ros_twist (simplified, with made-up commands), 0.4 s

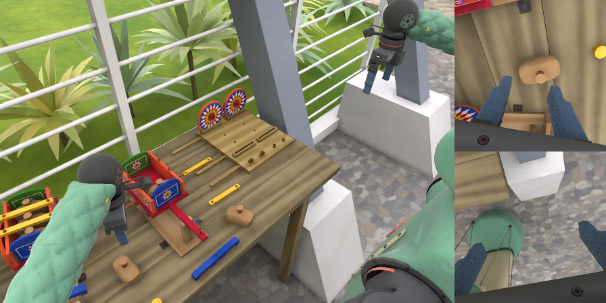R 449 -439 302, 0 0 -100, 0 -100 0, 110. L 627 400 137, 0 0 -100, -91 42 0, 44. Base. Camera 103 526 833, 54 -50 -67, -68 -73 0

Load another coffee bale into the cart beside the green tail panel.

right_twist: {linear: {x: 0.000, y: 0.002, z: 0.001}, angular: {x: 0.00, y: 0.00, z: 0.00}}
right_gripper: {position: 0.110}
left_twist: {linear: {x: -0.031, y: 0.067, z: -0.108}, angular: {x: 0.01, y: 0.00, z: 0.33}}
left_gripper: {position: 0.044}
cmd_vel: {linear: {x: 0.000, y: 0.000}, angular: {z: 0.000}}
